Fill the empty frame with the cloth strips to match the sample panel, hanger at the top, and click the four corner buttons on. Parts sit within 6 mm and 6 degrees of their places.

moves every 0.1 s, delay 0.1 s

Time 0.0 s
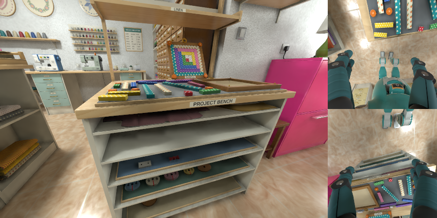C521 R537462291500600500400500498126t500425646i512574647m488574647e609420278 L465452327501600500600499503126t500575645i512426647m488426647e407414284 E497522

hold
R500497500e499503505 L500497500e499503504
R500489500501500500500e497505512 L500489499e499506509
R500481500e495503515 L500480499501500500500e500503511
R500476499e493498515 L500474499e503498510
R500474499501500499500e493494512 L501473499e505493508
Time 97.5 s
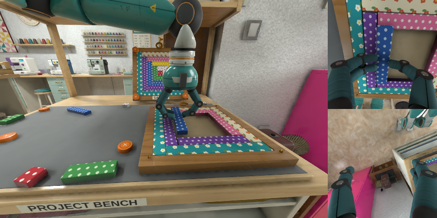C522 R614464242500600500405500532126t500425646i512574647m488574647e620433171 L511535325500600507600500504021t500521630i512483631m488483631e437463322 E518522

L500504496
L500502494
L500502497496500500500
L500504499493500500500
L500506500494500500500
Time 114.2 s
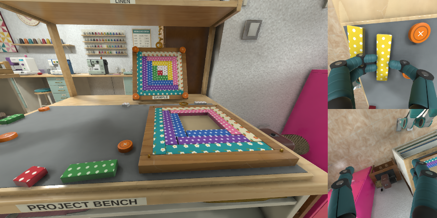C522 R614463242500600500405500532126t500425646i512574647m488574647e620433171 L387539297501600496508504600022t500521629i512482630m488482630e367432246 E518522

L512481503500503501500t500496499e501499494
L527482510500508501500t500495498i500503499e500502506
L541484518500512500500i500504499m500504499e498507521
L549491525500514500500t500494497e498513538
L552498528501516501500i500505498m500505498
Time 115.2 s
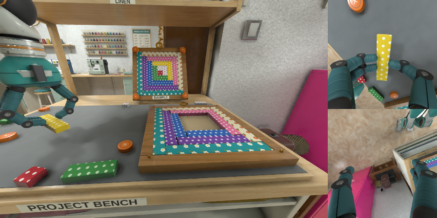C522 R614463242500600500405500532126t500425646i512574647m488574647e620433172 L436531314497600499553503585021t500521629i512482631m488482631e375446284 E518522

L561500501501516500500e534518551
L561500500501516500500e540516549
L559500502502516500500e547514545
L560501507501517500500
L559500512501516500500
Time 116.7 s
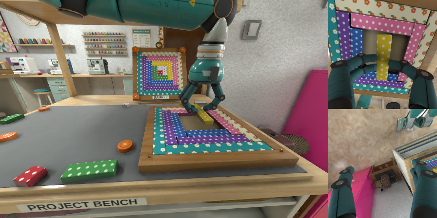C522 R614463242500600500405500532126t500425646i512574647m488574647e620433172 L532531328499600507600500509021t500521629i512482631m488482631e459464321 E518522

L519505505501505499500
L509503503501503499500
hold
L500501501
L500501500
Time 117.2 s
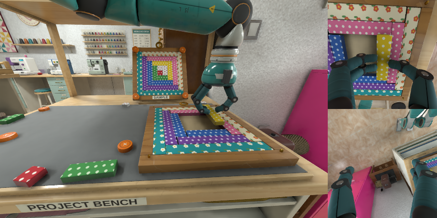C522 R614463242500600500405500532126t500425646i512574647m488574647e620433172 L538533330500600508600499503021t500521629i512482631m488482631e464465319 E518522

hold
hold
L499503500500499500500
L499506500
L500507500500499501500
L501505500
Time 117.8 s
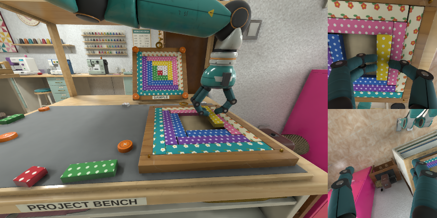C522 R614463242500600500405500532126t500425646i512574647m488574647e620433172 L538535330499600508600500505021t500521629i512482631m488482631e464466319 E518522

L501503497
L500502494499500500500
L500502495495500499500
L500503499492500499500
L501506501494500500500
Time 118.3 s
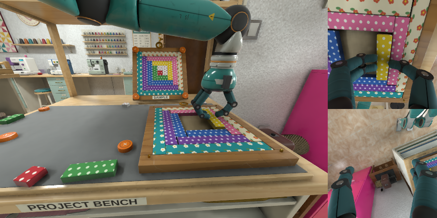C522 R614463242500600500405500532126t500425646i512574647m488574647e620433172 L538537328500600501600500505021t500521629i512482631m488482631e464468319 E518522

L501506501
L501504502
L501503502
L501502501
hold
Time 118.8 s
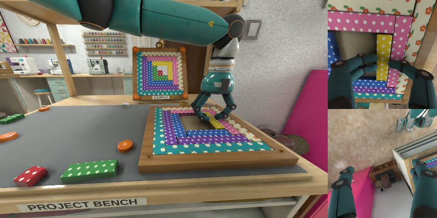C522 R614463242500600500405500532126t500425646i512574647m488574647e620433172 L539539329500600500600500505021t500521629i512482631m488482630e466470319 E518522

hold
Lt500497499i500502499m500503499
L500502500t500500501i500501500m500501500
Lt500502500i500498500m500498500
L500501500t500503500i500497500m500497500
L500496500t500505501i500495500m500495500
L499490500t500507502i500494500m500494500
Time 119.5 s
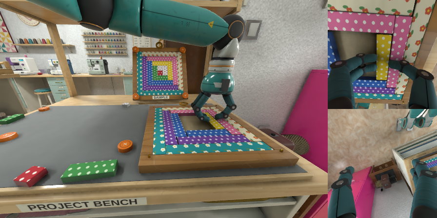C522 R614463242500600500405500532126t500425646i512574647m488574647e620433172 L539538329500600500600500505026t500523629i512480631m488480631e465469319 E518522

L495488499500499500500t500504500i500495500
L488489496500497500500
L472493492500493500500
L457498488499490500500m500499500
L447500484499488500500
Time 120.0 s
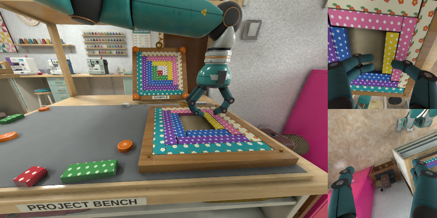C522 R614463242500600500405500532126t500425646i512574647m488574647e620433172 L530534326500600500599500512034t500527629i512475631m488475631e453466322 E518522

L442500482499487501500
L441500482499486501500e444491498
L441500482499486501500
L441500482499486501500
L441500483499486501500
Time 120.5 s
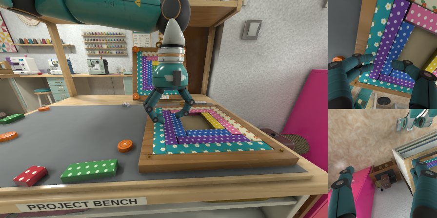C522 R614463242500600501405500532126t500425646i512574647m488574647e620433172 L495533316500600500592500539035t500527629i512475631m488475631e421462320 E518522

L441500483499486501500
L442500484499487501500
L441500492499487501500e446484467
L441500502499486501500e451481463
L440500507499486501500
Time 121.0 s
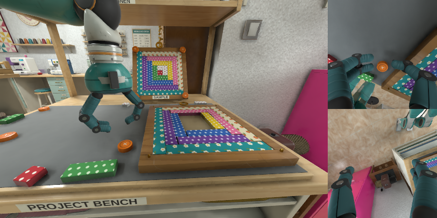C522 R614464242500600501405500532126t500425646i512574647m488574647e620433171 L462534312499600499578501562035t500527629i512475631m488475631e391456304 E518522

L439501507499486501500
L439500504499487501500
L439500499499487501500
L439500493500486501500
L440500488500486500500
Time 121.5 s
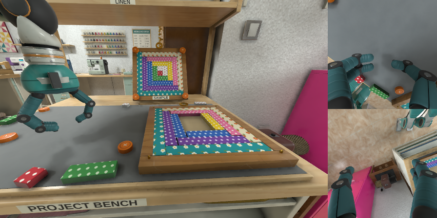C522 R614464242500600500405500532126t500425646i512574647m488574647e620433171 L432534313499600497562503579035t500527629i512475631m488475631e372444278 E518522

L442499482500487500500e487479447
L445499477499487501500
L447500471499486501500
L449500466500486501500
L452502461500486500500
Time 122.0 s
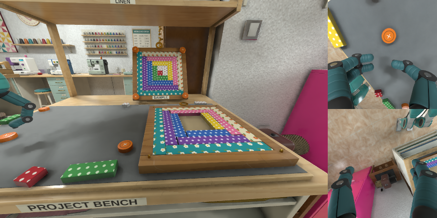C522 R614463242500600501405500532126t500425646i512574647m488574647e620433171 L400534301499600496539504592035t500527629i512475631m488475631e368432249 E518522

L457504459499487500500e507484457
L466506467499489501500e506491469
L475507477499492501500
L484506487499496500500
L492504495500498500500
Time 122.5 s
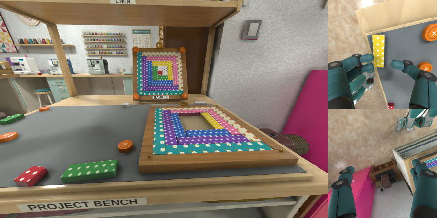C522 R614463242500600500405500532126t500425646i512574647m488574647e620433172 L381537284500600496520504598035t500527629i512475631m488475631e371426234 E518522

L497502499
hold
hold
hold
hold
L500506501
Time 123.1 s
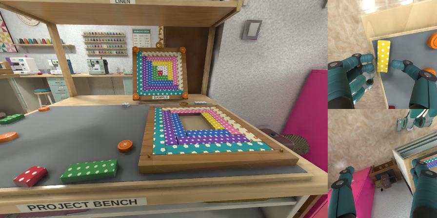C522 R614463242500600500405500532126t500425646i512574647m488574647e620433172 L380537284500600496519504598035t500527629i512475631m488475631e371426234 E518522

L500511501
L500510501
L500506500
hold
hold
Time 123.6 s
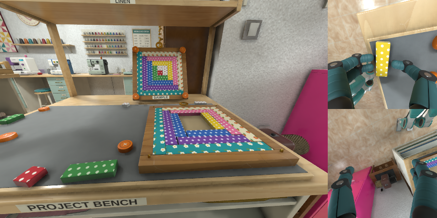C522 R614463242500600500405500532126t500425646i512574647m488574647e620433172 L380541284500600496519504598035t500527629i512475631m488475631e370427238 E518522

hold
L500501500t500494501i500505500m500505500
hold
L500501500t500495500i500505500m500505500
Lt500497500i500505500m500505500
Li500505500m500505500
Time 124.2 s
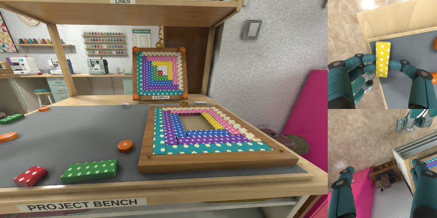C522 R614463242500600500405500532126t500425646i512574647m488574647e620433172 L380542284500600496519504598023t500521630i512481631m488481631e370427238 E518522

Lt500502499i500501499m500501499
Lt500500498i500502498m500501498
Lt500497497i500503498m500502498
Lt500497498i500501499
Lt500497500i500502500m500503500
hold
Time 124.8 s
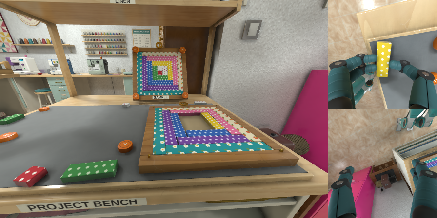C522 R614463242500600500405500532126t500425646i512574647m488574647e620433172 L380542284500600496519504598022t500521629i512482630m488482630e370427238 E518522

hold
L500495500i500502500
L500490500500499500500m500503499
L505484502t500497499i500503499m500504499
L512480506t500496498e502498490
L522481519500499501500t500495498i500504499m500505498e498503503
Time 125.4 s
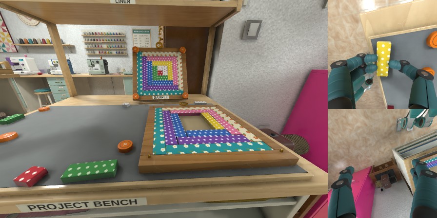C522 R614463242500600500405500532126t500425646i512574647m488574647e620433172 L382535285500600496518504598021t500521630i512483631m488483630e371426234 E518522

L531485532500498501500t500494498e494508522
L540492539500498501500e492512538
L545497540501498501500i500504498e492517548
L549500535501497501500t500494497
L552500531501497500500
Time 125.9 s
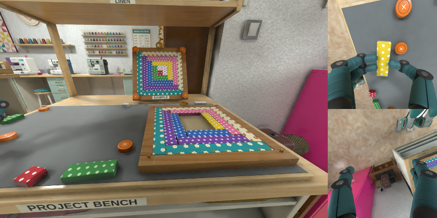C522 R614463242500600501405500532126t500425646i512574647m488574647e620433171 L405531304497600497514504599021t500521630i512483631m488483631e368434255 E518522

L555501526501498500500
L557500522501498501500
L559500515501497501500
L560501510501497500500
L561501504501497500500
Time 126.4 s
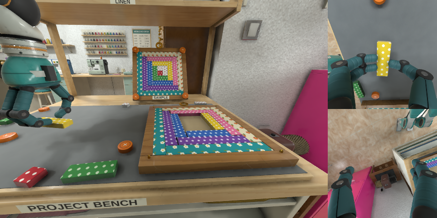C522 R614464242500600500405500532126t500425646i512574647m488574647e620433172 L440531314496600498508503600021t500521630i512483631m488483631e375448285 E518522

L560500501501497501500e535524552
L559500504e543520549
L558500511501498500500e547518544
L558500517500497501500e551517540
L558500521500497501500e555514535
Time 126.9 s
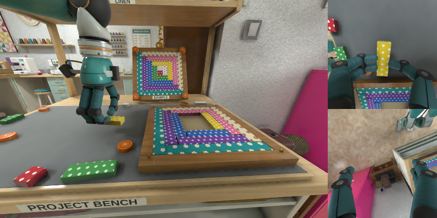C522 R614463242500600501405500532126t500425646i512574647m488574647e620433171 L469531318494600498504502600021t500521630i512483631m488483631e400459310 E518522

L557501522501498501500
L557500523501498500500
L557499523501498500500
L556501522501497501500
L557501522501497501500
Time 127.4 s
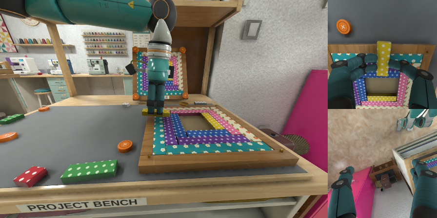C522 R614463242500600500405500532126t500425646i512574647m488574647e620433172 L501531330492600498499502600021t500521630i512483631m488483631e432465322 E518522

L555501521501498501500
L544503517502499500500
L531505513502499500500
L518505509
L509504505
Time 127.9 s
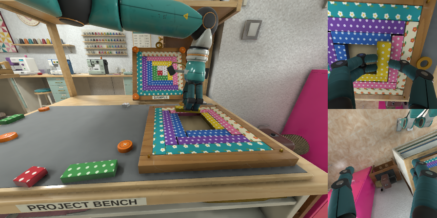C522 R614463242500600500405500532126t500425646i512574647m488574647e620433172 L523532338491600499496501600021t500521630i512483631m488483631e455467321 E518522

hold
hold
hold
hold
hold
L500502499500499500500
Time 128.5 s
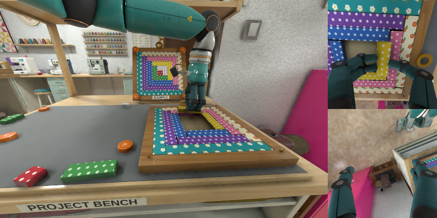C522 R614463242500600500405500532126t500425646i512574647m488574647e620433172 L523533338491600500496500600021t500521630i512483631m488483631e456468321 E518522

L500505499
L500506499499499500500
L501505500
L503503500
L505502500
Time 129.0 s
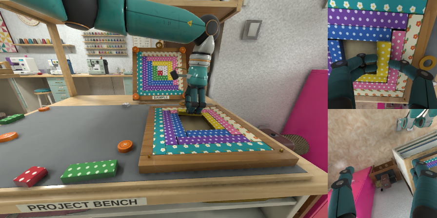C522 R614463242500600500405500532126t500425646i512574647m488574647e620433172 L524535338491600499495501600021t500521630i512483631m488483631e457469321 E518522

L504502500501500495500
L501503500501500491500
L498505501500500493500
L497506502500500497500
L498504501
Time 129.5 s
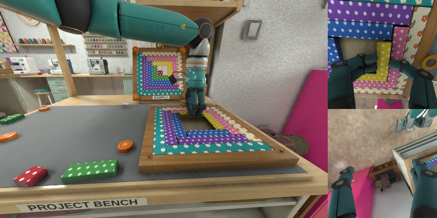C522 R614463242500600500405500532126t500425646i512574647m488574647e620433172 L524538338501600499495501600021t500521630i512483631m488483631e452471321 E518522

L499503501i500504499m500506497
hold
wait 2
L500501500t500497498i500502499m500503498
Lt500499500i500501500m500501500
L500501500t500502500i500498500m500498500
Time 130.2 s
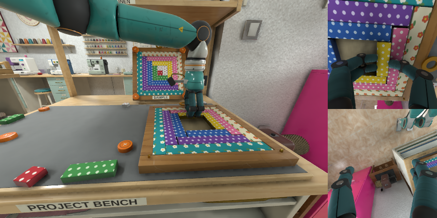C522 R614463242500600500405500532126t500425646i512574647m488574647e620433172 L524538339501600499495501600021t500521630i512483631m488483631e452472321 E518522

L500500500t500503500i500497500m500497500
L500496500t500505500i500495500m500495500
L499490500t500508501i500493500m500493500
L496488498t500504500
L490490494
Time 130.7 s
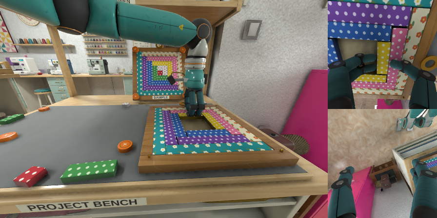C522 R614463242500600500405500532126t500425646i512574647m488574647e620433172 L524536338501600499495501600032t500527630i512477631m488477631e450470322 E518522

L477494486499499500500t500499499
L464498478499498500500e461493501
L455500473499498500500
L453500471498498500500
L452500470498498500500
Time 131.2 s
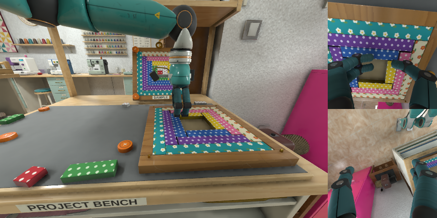C522 R614463242500600500405500532126t500425646i512574647m488574647e620433172 L504534326501600498492502600035t500527629i512475631m488475631e429467321 E518522

L452500470498498500500
L451500470498498500500
L453500471498498500500
L462500476
L472500483499499501500
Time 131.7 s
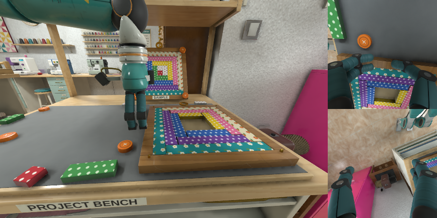C522 R614463242500600501405500532126t500425646i512574647m488574647e620433172 L480534312502600497489503599035t500527629i512475631m488475631e404463313 E518522

L484500490
L493500495
L498500499499500500500
L499500500
hold
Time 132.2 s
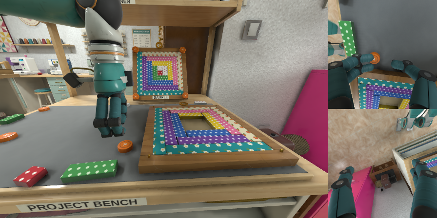C522 R614463242500600500405500532126t500425646i512574647m488574647e620433172 L474534308501600496488504599035t500527629i512475631m488475631e399462311 E518522

hold
B499500500
B490499500
B475499500
B461498500
B455497499
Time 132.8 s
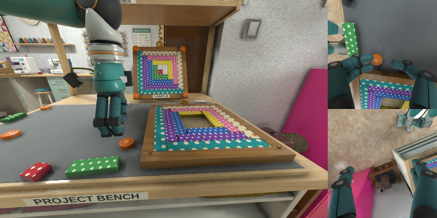C522 R614463242500600500405500532126t500425646i512574647m488574647e619432168 L473534308501600495488505599035t500527629i512475631m488475631e398462307 E518522

B457497499
B469498500
B486499500
hold
hold
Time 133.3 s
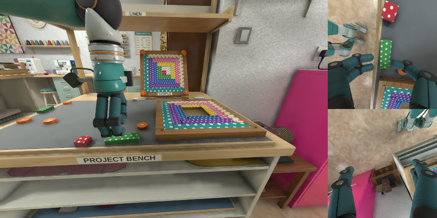C521 R614463242500600501405500532126t500425646i512574647m488574647e620433172 L474534308501600496488504599035t500527629i512475631m488475631e400462312 E518522

hold
hold
hold
hold
hold
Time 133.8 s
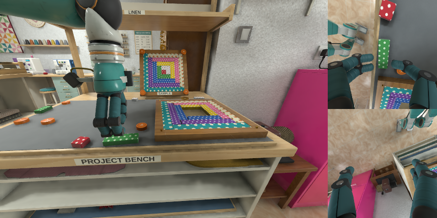C522 R614463242500600501405500532126t500425646i512574647m488574647e620433172 L474534308501600496488504599035t500527629i512475631m488475631e399462311 E518522

L500505501
L500509501
L500509501
L500506500
L500503500
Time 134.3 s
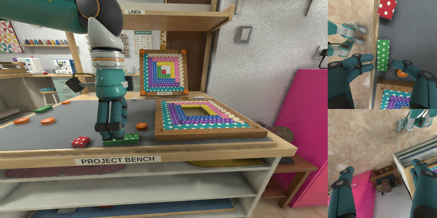C522 R614463242500600500405500532126t500425646i512574647m488574647e620433172 L473537309501600495488505599035t500527629i512475631m488475631e400464311 E518522

hold
hold
hold
hold
L500505500500499500500
L500510499
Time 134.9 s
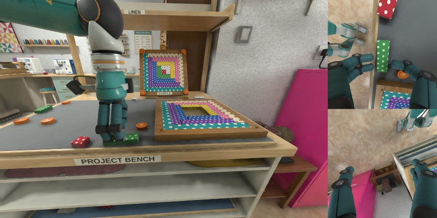C522 R614463242500600500405500532126t500425646i512574647m488574647e620433172 L473538309501600496488504599035t500527629i512475631m488475631e400465311 E518522

L500510499
L499506500
L499503500
L500501500
hold
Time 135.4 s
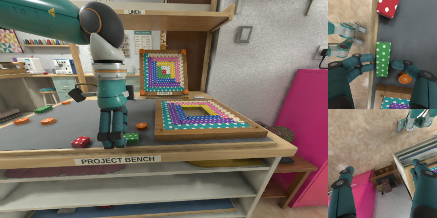C522 R614463242500600500405500532126t500425646i512574647m488574647e620433172 L473541309501600496487505599035t500527629i512475631m488475631e400467311 E518522

hold
L500500500t500495500i500505499m500504500
L500501500t500494500i500506499m500505500
Lm500505500
Li500505500m500505500
Lt500498500i500505500m500505500
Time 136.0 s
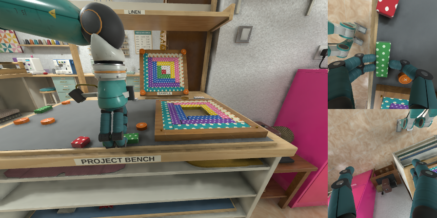C522 R614463242500600500405500532126t500425646i512574647m488574647e620433172 L473541309501600496487505599023t500521630i512481631m488481631e400467311 E518522

Lt500502500i500501500m500501500
Lt500500499i500501499m500501499
hold
Lt500496499i500503499m500503499
hold
Lt500497499
Lt500497499i500503499
L500500500
L500495500
L500489500
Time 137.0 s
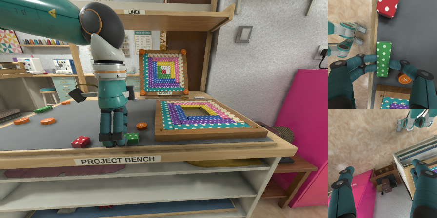C522 R614463242500600500405500532126t500425646i512574647m488574647e620433172 L473541309501600496487505599021t500521629i512482630m488482630e400466311 E518522

L503484502500503501500
L509481507500508501500t500496498i500504499m500503499
L520482516500518501500m500504499
L530485524501528501500t500495498i500505499
L536492528501535502500i500505498e540500518
